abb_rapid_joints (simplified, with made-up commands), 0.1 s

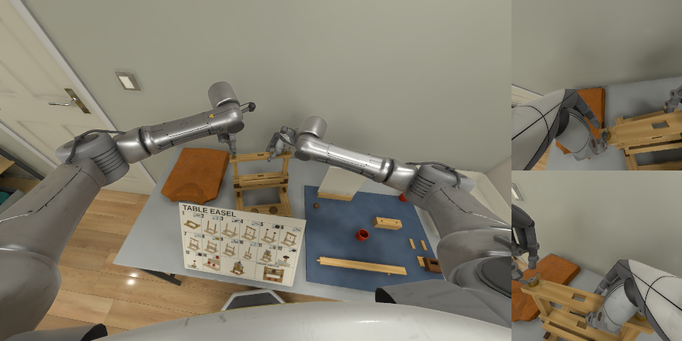R joints 41 47 -55 104 47 -51 75, 663 -120 246, -15 53 -83, 98 1 -17, 18, tips 15 26 134, 17 71 135, 7 49 68, -11 46 61. L joints 66 28 -66 92 54 -93 92, 668 27 297, -33 -12 -94, -88 -32 35, 11, tips 15 -31 134, 17 -69 136, 7 -47 80, -11 -43 71. Torso joints 883. Base. Camera 132 -9 825, 62 -6 -79, -11 -99 0
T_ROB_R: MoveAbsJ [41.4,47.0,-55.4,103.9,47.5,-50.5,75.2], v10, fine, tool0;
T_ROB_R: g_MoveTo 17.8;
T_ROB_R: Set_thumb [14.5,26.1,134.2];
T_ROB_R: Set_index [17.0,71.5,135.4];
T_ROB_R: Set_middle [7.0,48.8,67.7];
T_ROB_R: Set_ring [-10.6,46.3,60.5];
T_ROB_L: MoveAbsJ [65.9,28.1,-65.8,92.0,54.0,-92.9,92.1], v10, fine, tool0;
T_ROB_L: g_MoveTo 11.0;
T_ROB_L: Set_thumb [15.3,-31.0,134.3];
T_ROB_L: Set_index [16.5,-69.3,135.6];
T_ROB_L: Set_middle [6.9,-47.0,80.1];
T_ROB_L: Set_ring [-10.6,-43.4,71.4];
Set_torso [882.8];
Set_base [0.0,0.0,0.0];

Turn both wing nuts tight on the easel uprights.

T_ROB_R: g_MoveTo 2.8;
T_ROB_R: Set_thumb [13.6,36.3,132.1];
T_ROB_R: Set_index [17.6,61.3,133.3];
T_ROB_R: Set_middle [6.9,48.8,67.6];
T_ROB_L: MoveAbsJ [65.1,27.7,-66.4,91.4,53.0,-92.0,92.1], v60, fine, tool0;
T_ROB_L: Set_thumb [15.5,-30.9,134.3];
T_ROB_L: Set_index [16.1,-68.7,135.7];
T_ROB_L: Set_middle [6.8,-47.4,80.1];
T_ROB_L: Set_ring [-10.6,-43.7,71.4];
Set_base [0.1,0.0,0.0];
